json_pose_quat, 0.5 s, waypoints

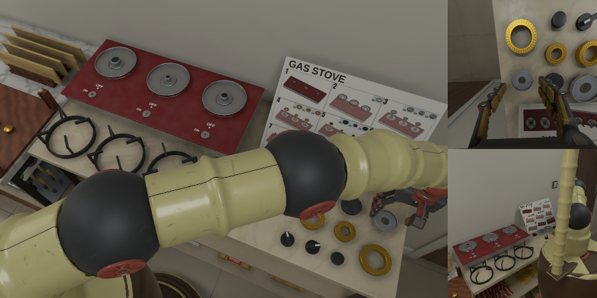R 549 -619 929, 1 0 -100, 1 100 0, 77. Base. Camera 111 -328 1790, 46 20 -87, 38 -92 -1
{"arm": {"position": [0.549, -0.619, 0.929], "rotation": [0.004, 0.005, 1.000, 0.001], "gripper": 0.077}, "base": [0.000, 0.000, 0.000]}

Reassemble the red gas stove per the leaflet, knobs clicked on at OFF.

{"arm": {"position": [0.547, -0.619, 0.906]}}
